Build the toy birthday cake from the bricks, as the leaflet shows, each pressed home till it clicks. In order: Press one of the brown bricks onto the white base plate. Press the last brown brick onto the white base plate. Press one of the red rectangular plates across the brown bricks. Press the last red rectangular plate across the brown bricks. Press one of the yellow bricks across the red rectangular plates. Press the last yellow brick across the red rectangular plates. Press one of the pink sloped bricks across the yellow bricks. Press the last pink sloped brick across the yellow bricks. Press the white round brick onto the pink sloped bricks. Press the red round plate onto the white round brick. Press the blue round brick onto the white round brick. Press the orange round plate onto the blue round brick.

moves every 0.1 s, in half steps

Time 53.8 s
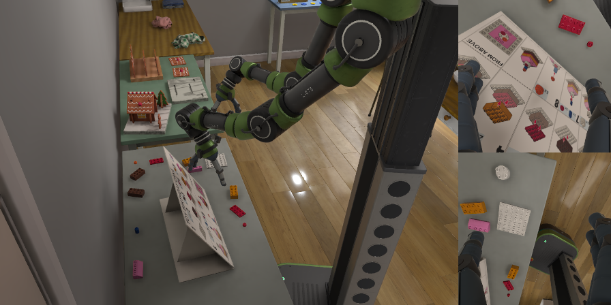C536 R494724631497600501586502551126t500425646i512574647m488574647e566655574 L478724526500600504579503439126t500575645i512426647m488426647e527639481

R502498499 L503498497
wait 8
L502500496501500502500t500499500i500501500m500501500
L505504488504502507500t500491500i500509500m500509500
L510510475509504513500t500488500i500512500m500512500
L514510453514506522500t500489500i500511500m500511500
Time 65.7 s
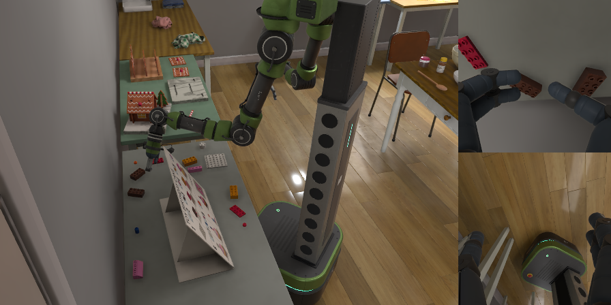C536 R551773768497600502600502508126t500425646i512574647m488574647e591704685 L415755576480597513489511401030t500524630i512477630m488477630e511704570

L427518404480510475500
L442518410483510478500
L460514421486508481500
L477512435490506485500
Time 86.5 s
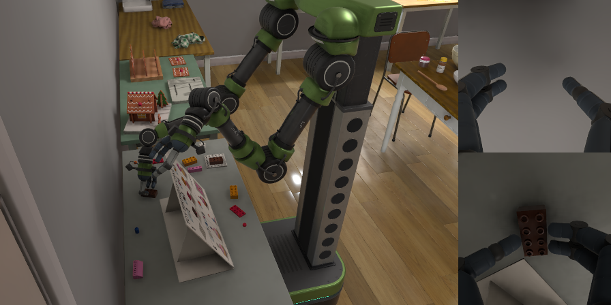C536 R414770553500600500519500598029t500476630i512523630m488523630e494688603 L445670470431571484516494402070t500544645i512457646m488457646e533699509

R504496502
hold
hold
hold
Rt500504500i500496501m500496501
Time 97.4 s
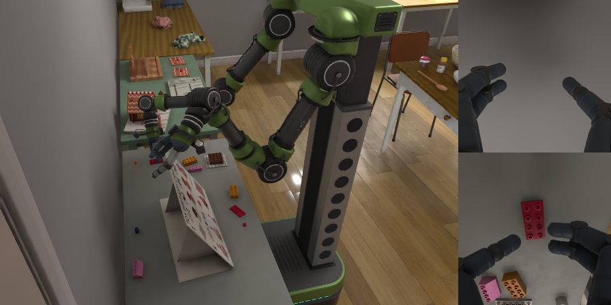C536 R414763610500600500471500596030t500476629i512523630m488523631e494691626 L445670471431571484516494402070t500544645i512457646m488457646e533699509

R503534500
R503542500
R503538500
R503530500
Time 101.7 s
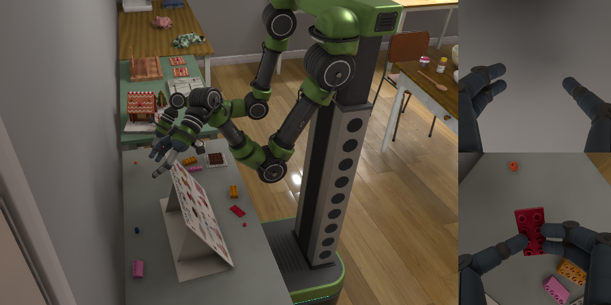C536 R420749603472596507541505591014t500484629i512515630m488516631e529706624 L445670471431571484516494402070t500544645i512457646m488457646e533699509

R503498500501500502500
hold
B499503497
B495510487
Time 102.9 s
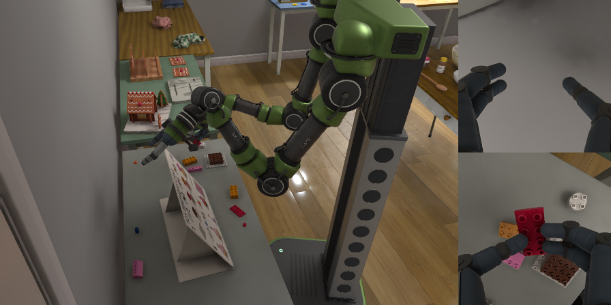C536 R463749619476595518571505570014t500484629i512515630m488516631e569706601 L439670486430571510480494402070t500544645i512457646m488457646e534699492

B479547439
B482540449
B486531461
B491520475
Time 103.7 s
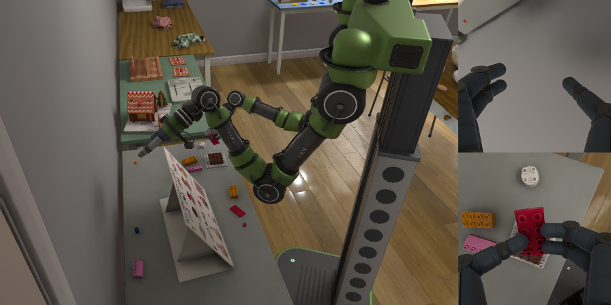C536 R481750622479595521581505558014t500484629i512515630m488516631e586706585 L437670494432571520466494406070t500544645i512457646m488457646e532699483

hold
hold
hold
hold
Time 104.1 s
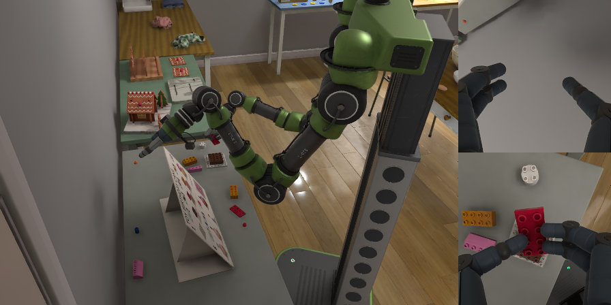C536 R482749621479595521581505559014t500484629i512515630m488516631e586706584 L438670493432571520466494406070t500544645i512457646m488457646e532699483

hold
hold
hold
hold
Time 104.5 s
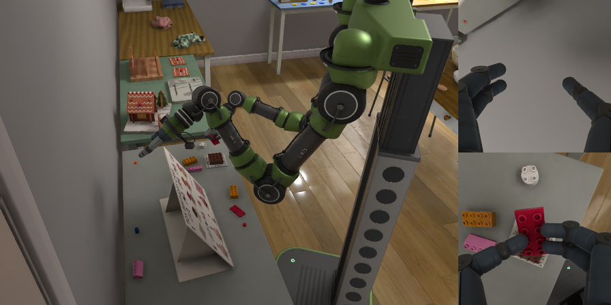C536 R482749621479595521581505559014t500484629i512515630m488516631e586706584 L437670493432571520466494406070t500544645i512457646m488457646e532699483

R501494492496506498500
R498492486492514497500
R496490477486524493500
R495490473484530490500
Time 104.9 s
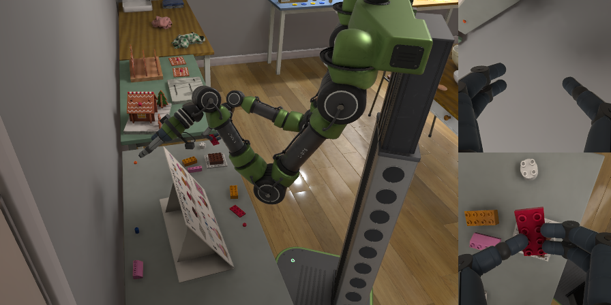C536 R481748618483597518586506550014t500484629i512515630m488516631e585706584 L437670493432571520466494406070t500544645i512457646m488457646e532699483

R495494470479532489500
R494502468478534487500
R495520470478534487500
R495538470481534487500
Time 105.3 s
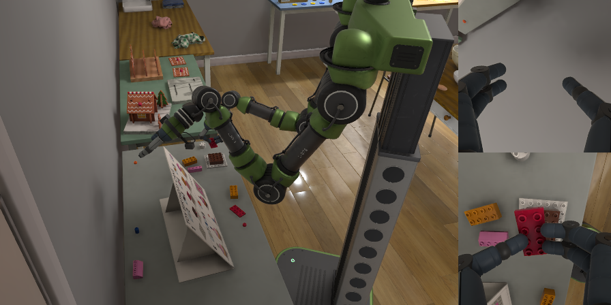C536 R480750613494600507595504531014t500484629i512515630m488516631e582705585 L437670493432571520466494406070t500544645i512457646m488457646e532699483

R497556476484528488500
R497564481486524491500
R501558489492514494500
R502544493
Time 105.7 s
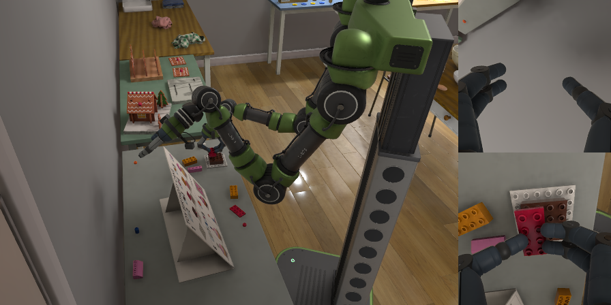C536 R480761609500600500598500518014t500484629i512515630m488516631e579705585 L437670493432571520466494406070t500544645i512457646m488457646e532699483

R503524497
R502510499
hold
hold
hold
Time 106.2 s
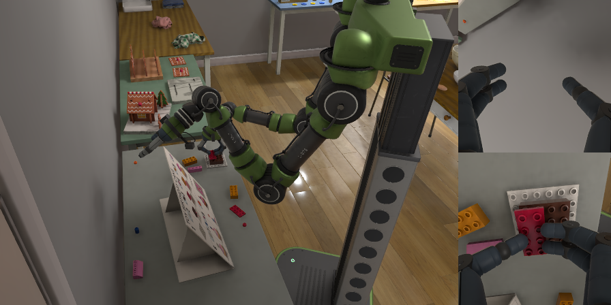C536 R480763609500600500598500518014t500484629i512515630m488516631e579705585 L437670493432571520466494406070t500544645i512457646m488457646e532699483

R503506500498504501500
R506512500498506501500
R506514500
R503510500
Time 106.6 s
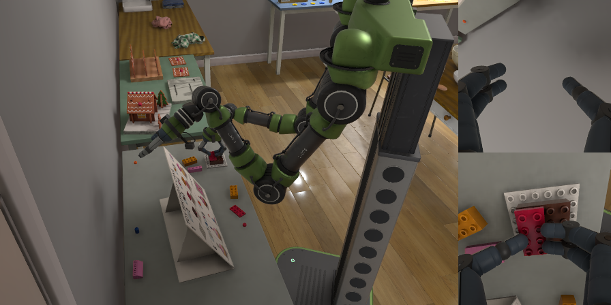C536 R480765609500600500599501516014t500484629i512515630m488516631e580705585 L437670493432571520466494406070t500544645i512457646m488457646e532699483

R502506499
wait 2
R501500502
R500502500
R500504500
R502512499
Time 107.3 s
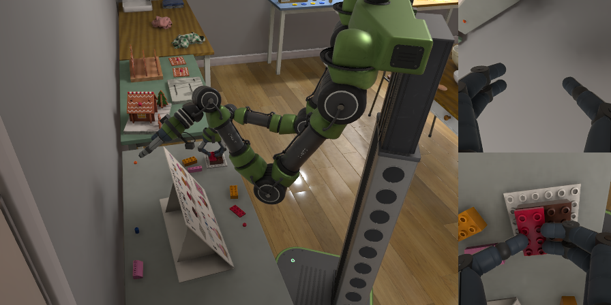C536 R480765609499600500599501515014t500484629i512515630m488516631e580705585 L437670493432571520466494406070t500544645i512457646m488457646e532699483

R502522499
R503532500
R504538499
R503534500
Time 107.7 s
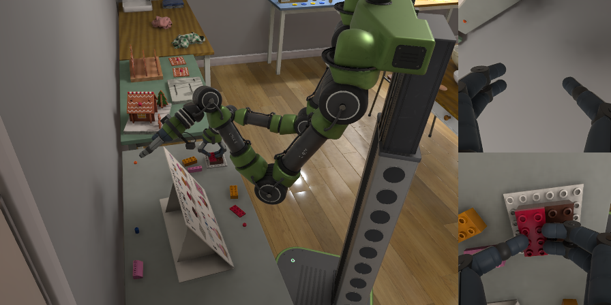C536 R480767609498600500599502515015t500485628i512516630m488517630e579705585 L438669493432570520466494406070t500544645i512457646m488457646e533699483

R504530499
R506514500
R506498500500500497500
R506496500
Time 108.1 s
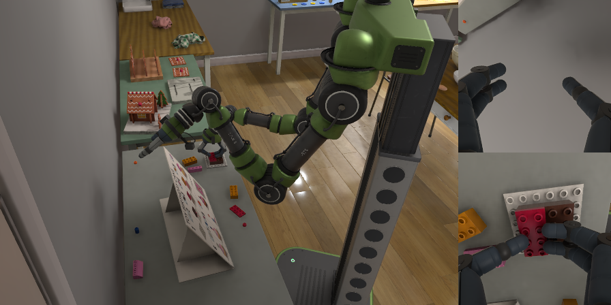C536 R480767609499600500599501515014t500485628i512516630m488517631e579705585 L437670493432571520466494406070t500544645i512457646m488457646e532699483

R504496499
hold
R504496499
hold
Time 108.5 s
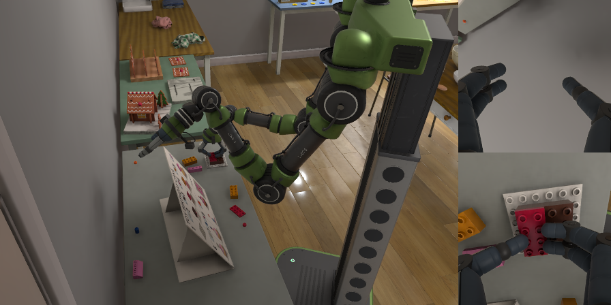C536 R480766609499600500599501515014t500484629i512516630m488516631e580705585 L437670493432571520466494406070t500544645i512457646m488457646e532699483

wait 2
R502500499t500511494i500491496m500490496
R502500499t500500499i500499500m500499500
R502498499t500498500i500501500m500502500
R502490499t500497500i500503500m500503500
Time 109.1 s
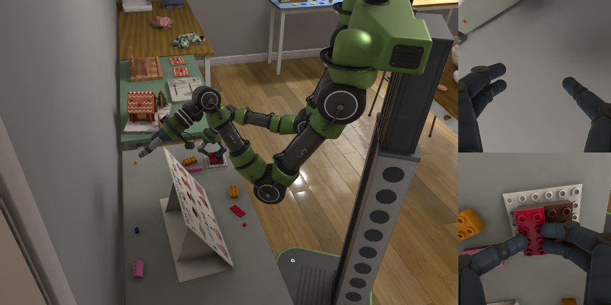C536 R480766609499600500599501515015t500484628i512516630m488516631e580705585 L437670493432571520466494406070t500544645i512457646m488457646e532699483

R502476499t500496500i500505500m500505500
R503462495t500494500i500506500m500506499
R512454474500496506500i500505500
R522454446499490511500t500496501
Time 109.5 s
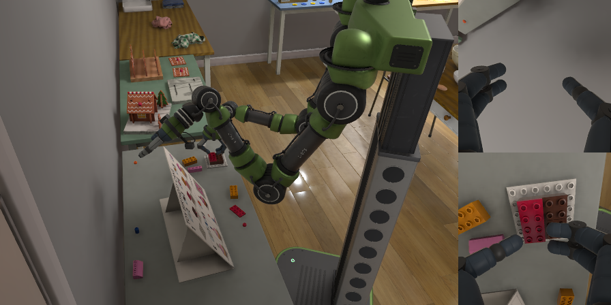C536 R481760607498600500599502517027t500478629i512522630m488522630e581705584 L437670493432571520466494406070t500544645i512457646m488457646e532699483

R531464417499484517500
R539476396500478521500
R541486387500476521500
R543492382502476520500
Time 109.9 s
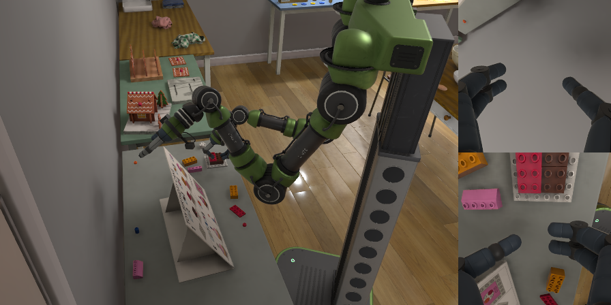C536 R487756589486599499595514529029t500476630i512523630m488523630e595708579 L438670493432571520466494406070t500544645i512457646m488457646e532699483

R540498382503476519500
R543502382503476516500
R542506384501476510500
R542510384500474503500
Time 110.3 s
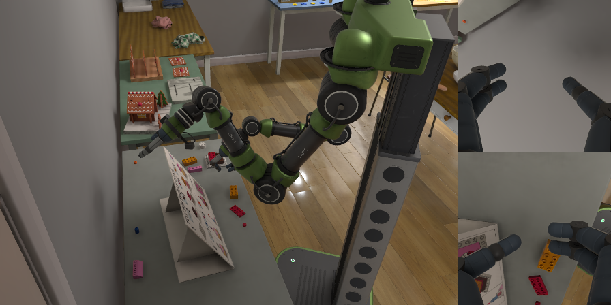C536 R494756568478597499588521543030t500476630i512523630m488523630e607708577 L437670493432571520466494406070t500544645i512457646m488457646e532699483

R539512383502474496500
R540516382502476490500
R538516382502476485500
R537516385503478482500
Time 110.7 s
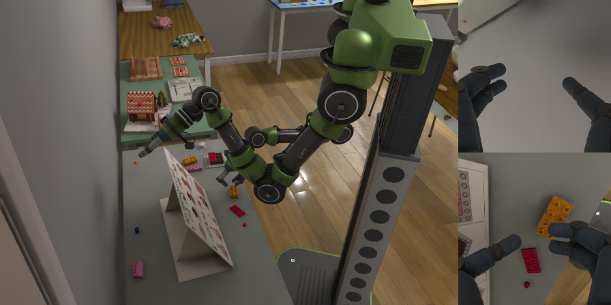C536 R500759547484599498582514556030t500476630i512523630m488523630e609708578 L437670493432571520466494406070t500544645i512457646m488457646e532699483

R535516392503480479500
R533516402504484478500
R527516418504488480500
R521512436502490485500
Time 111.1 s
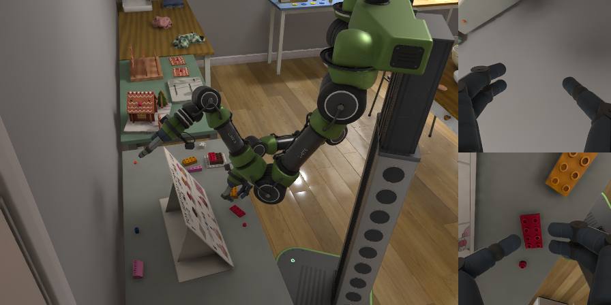C536 R506762531496600500577503563030t500476630i512523630m488523630e602708577 L437670493432571520466494406070t500544645i512457646m488457646e532699483

R512508463501494489500
R507502483
hold
hold
hold
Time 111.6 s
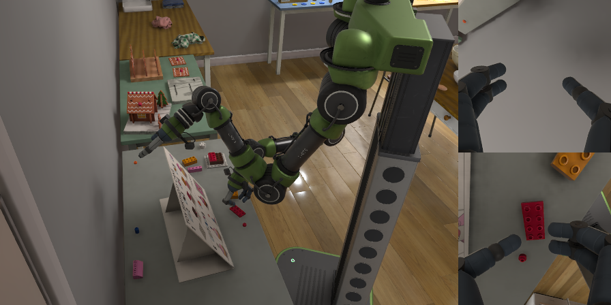C536 R507763527500600500576500565030t500476630i512523630m488523630e599708575 L437670493432571520466494406070t500544645i512457646m488457646e532699483

hold
hold
R501500502
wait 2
R503518500
R504534499
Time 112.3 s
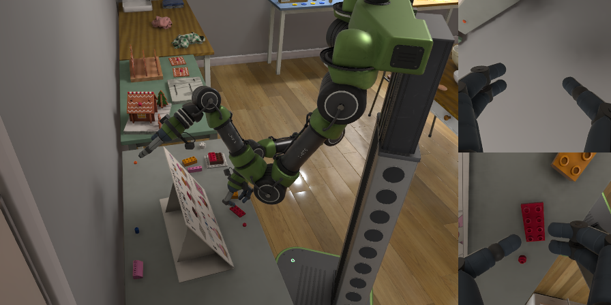C536 R507765528500600500576500565030t500476630i512523630m488523630e599708575 L437670493432571520466494406070t500544645i512457646m488457646e532699483

R504544499
R503540500498502501500
R500532500
R501522502
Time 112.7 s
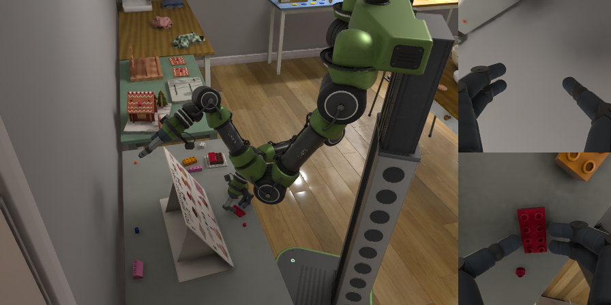C536 R507772528500600500577500564030t500476630i512523630m488523630e599708575 L437670493432571520466494406070t500544645i512457646m488457646e532699483

R503512500
hold
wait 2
Rt500504500i500496500m500496500
Rt500505500i500495500m500495500
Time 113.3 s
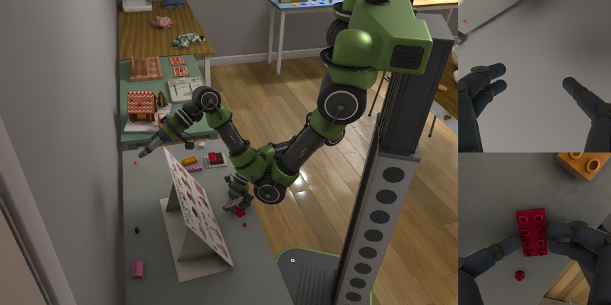C536 R507773528500600499577500564029t500476630i512523630m488523630e599708575 L437670493432571520466494406070t500544645i512457646m488457646e532699483

Rt500505500
Rt500505500i500495500m500495500
Rt500505500i500495500m500495500
Rt500505500i500495500m500495500
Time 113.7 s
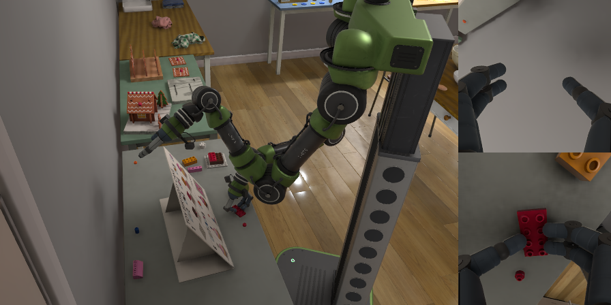C536 R507773528500600499577500564018t500482630i512517631m488517631e599708575 L437670493432571520466494406070t500544645i512457646m488457646e532699483

Rt500504498i500497499m500498499
Rt500512492i500491495m500492495
Rt500519485i500486491m500486491
Rt500520485i500483490m500484491
R500498500
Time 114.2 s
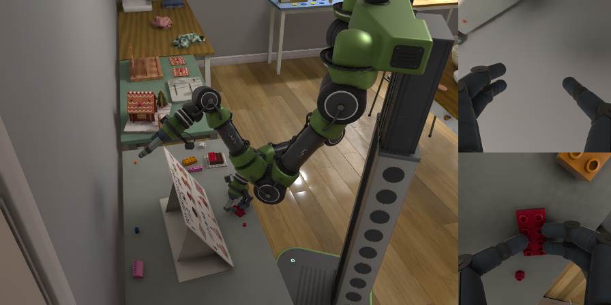C536 R507773528500600499577500564014t500484629i512516630m488516630e599708575 L437670493432571520466494406070t500544645i512457646m488457646e532699483

R500486500
R501470504501500502500
R497450527501504507500
R492440555499508514500
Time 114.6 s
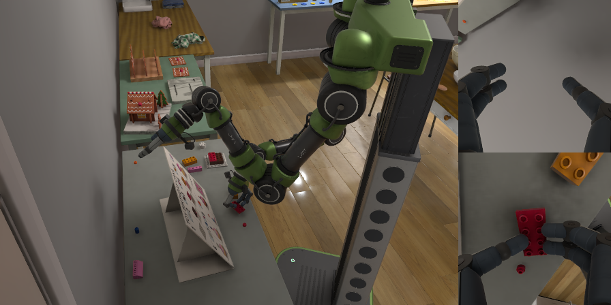C536 R507767530498600500577502563014t500484629i512516630m488516630e600708576 L437670493432571520466494406070t500544645i512457646m488457646e532699483

R486442587496514520500
R480448611496518525500
R478458623496522525500
R475464629496522525500
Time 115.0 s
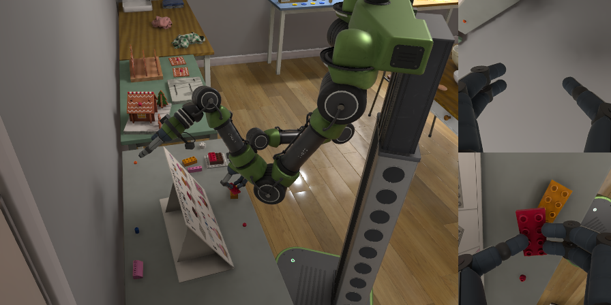C536 R503759546485599498582513556014t500484629i512516630m488516630e609708579 L437670493432571520466494406070t500544645i512457646m488457646e532699483

R473472630496524520500
R474480632496524514500
R473486633498526504500
R472492631498526494500
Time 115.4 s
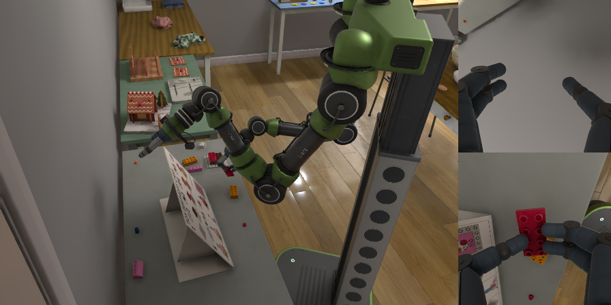C536 R497755572477597498588522541014t500484629i512516630m488516630e613708577 L437670493432571520466494406070t500544645i512457646m488457646e532699483

R470498633498524486500
R469502634498524480500
R469506634500524476500
R470510630500524473500
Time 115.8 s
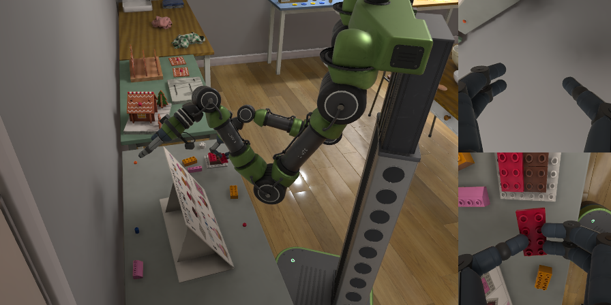C536 R492756596488599499595512527014t500484629i512516630m488516630e601708578 L437670493432571520466494406070t500544645i512457646m488457646e532699483

R474518616502520475500
R480526595501516480500
R488530559502510487500
R495530528
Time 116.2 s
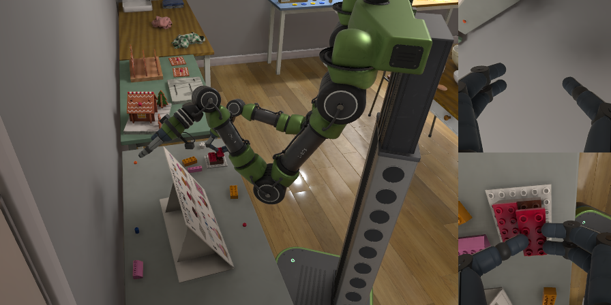C536 R489760610499600499598501519014t500484629i512516630m488516630e587707583 L437670493432571520466494406070t500544645i512457646m488457646e532699483

R501520507
R503510500
hold
hold
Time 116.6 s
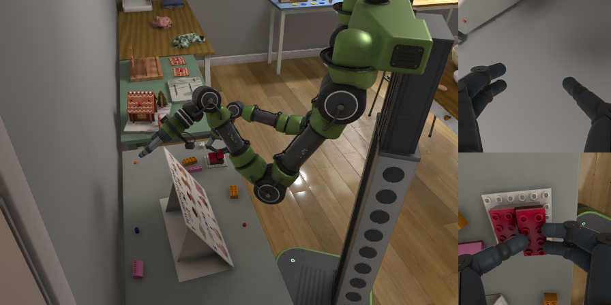C536 R489763611500600500598500518014t500484629i512516630m488516630e587707583 L437670493432571520466494406070t500544645i512457646m488457646e532699483

hold
R499506498
R499512498501502502500
R496514498
R496512498
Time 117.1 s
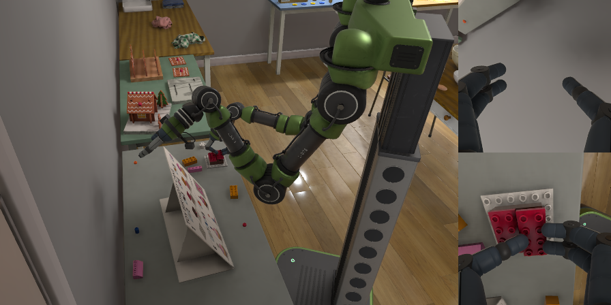C536 R488765611500600500598500518014t500484629i512516630m488516630e587707583 L437670493432571520466494406070t500544645i512457646m488457646e532699483

hold
R500504500
R502502499
R503502497
R503504497
R504506499
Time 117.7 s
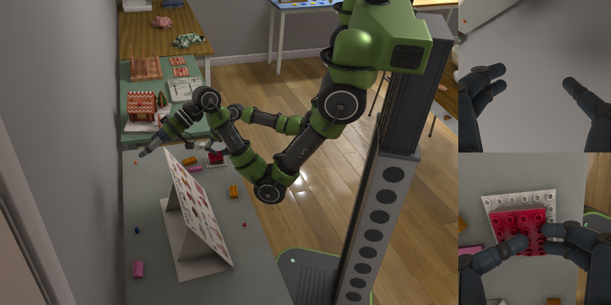C536 R487765611499600500598501518014t500485629i512516631m488516630e586706583 L437670493432571520466494406070t500544645i512457646m488457646e532699483

R503514500
R504524499500500500500
R504534499
R504540499
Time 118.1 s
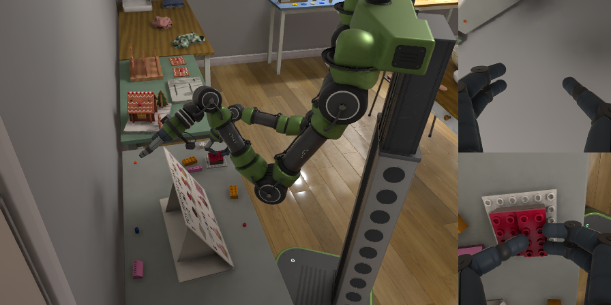C536 R487766611498600501598502518015t500485628i512517630m488517630e586706583 L438669493432570520466494406070t500544645i512457646m488457646e533699483

R504542499
R504538499
R506522500
R506506500
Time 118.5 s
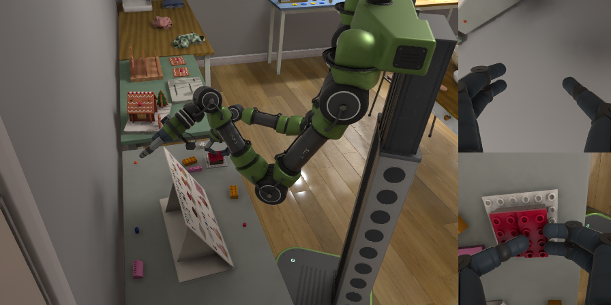C536 R487766611498600501598502518015t500485626i512518629m488518629e586706583 L438670493432571520466494406070t500544645i512457646m488457646e533699483

R506502500
hold
hold
hold
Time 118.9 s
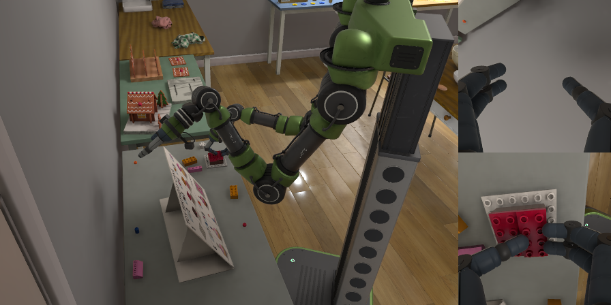C536 R487766611499600501598501518015t500485627i512517630m488517630e586707583 L437670493432571520466494406070t500544645i512457646m488457646e532699483

hold
R504498499
R504496499503498500500
R502498499
R499500498
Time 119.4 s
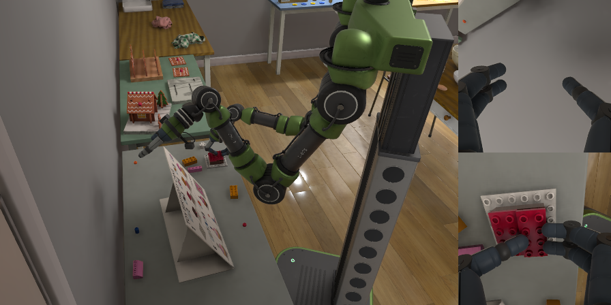C536 R488766611499600502598501518015t500485628i512516630m488516630e587707583 L437670493432571520466494406070t500544645i512457646m488457646e532699483

R497502500500500500500
R498502501
R500502500
R502502496
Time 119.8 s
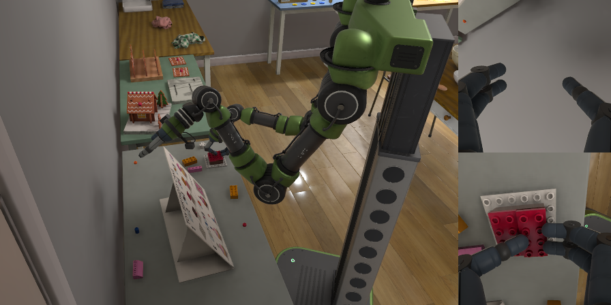C536 R487766611499600502598501518015t500485628i512516630m488516630e586706583 L437670493432571520466494406070t500544645i512457646m488457646e532699483

R503504497
R504506499
R504514499
R503524500
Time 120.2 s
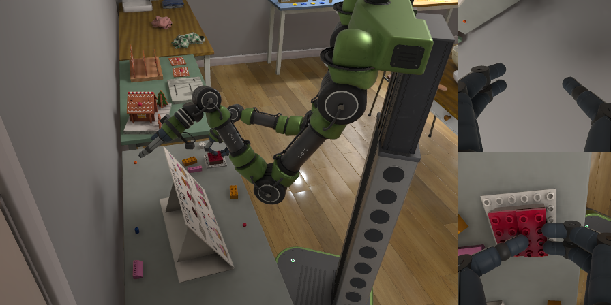C536 R487766611498600502598501518015t500485628i512516630m488517630e586706583 L437670493432571520466494406070t500544645i512457646m488457646e532699483

R503532500
R506540500
R506536500
R506534500
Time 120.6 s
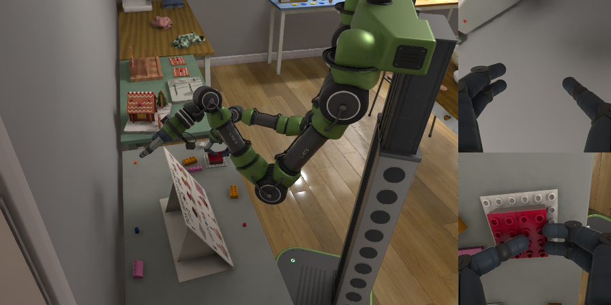C536 R487767611497600502598502518015t500485627i512517630m488517629e586706583 L438669492432570520466494406070t500544645i512457646m488457646e533699483

R506518500
R506502500
R506498500
hold
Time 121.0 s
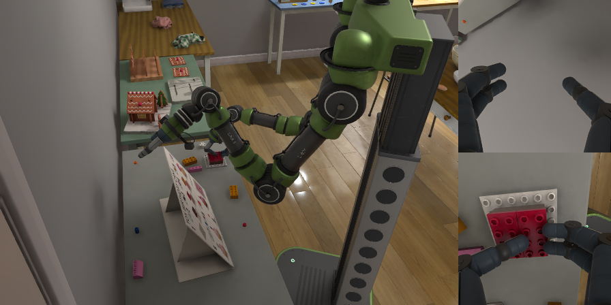C536 R487767611499600502598501518015t500485627i512517630m488517630e586707583 L437670493432571520466494406070t500544645i512457646m488457646e532699483

hold
hold
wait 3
Rt500515491i500487494m500487494
R502502499t500505497i500495498m500495498
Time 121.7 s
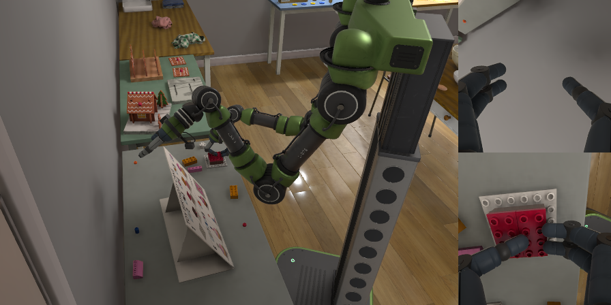C536 R487767611499600502598501518015t500484628i512516631m488516630e586707583 L437670493432571520466494406070t500544645i512457646m488457646e532699483

R502500499t500499500i500501500m500501500
R502494499t500498500i500502500m500502500
R502476499
R500462500
R500466500t500499501
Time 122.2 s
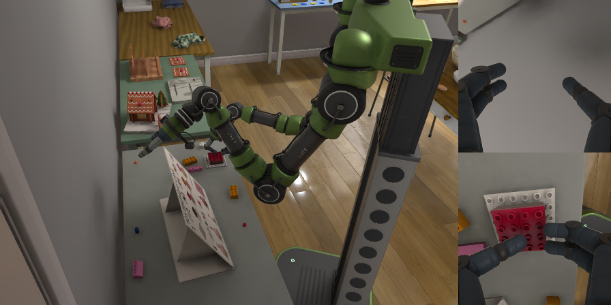C536 R487763611499600502598501518018t500483628i512518631m488518630e586707583 L437670493432571520466494406070t500544645i512457646m488457646e532699483

R503480500t500498501
hold
Rt500498501
Rt500499501
R502498499t500495501i500505500m500505500
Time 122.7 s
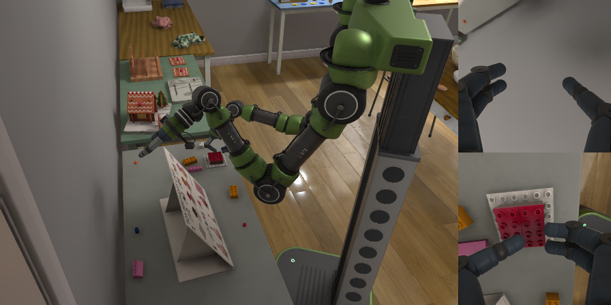C536 R487761611499600502598501518021t500480629i512518631m488518630e586707583 L437670493432571520466494406070t500544645i512457646m488457646e532699483

R506492489501494504500t500487500i500513500m500513500
R511486477504484510500t500479510i500521510m500521510
R518480463505474514500t500482515i500520515m500520515
R523476453507466517500m500513513
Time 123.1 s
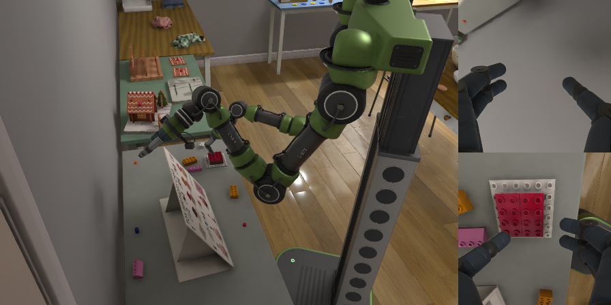C536 R489759608494600503596505526058t500462638i512537640m488537639e590707581 L437670493432571520466494406070t500544645i512457646m488457646e532699483

R525476446507460517500t500493507i500506507m500506507
R526480442507458517500i500502502
R525486441506456516500t500498501
R522492441508456515500
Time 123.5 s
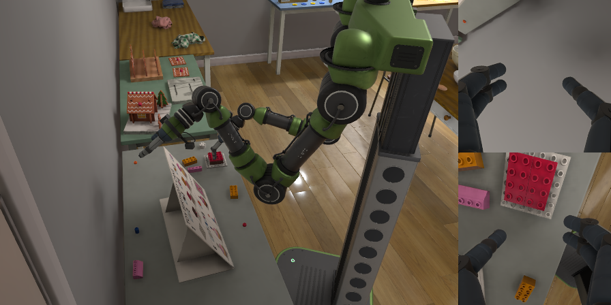C536 R493756597481598505584513552071t500455645i512544646m488544646e600708578 L437670493432571520466494406070t500544645i512457646m488457646e532699483

R520496440506456510500
R518498439507454508500
R517502437507454505500
R517502437505454503500
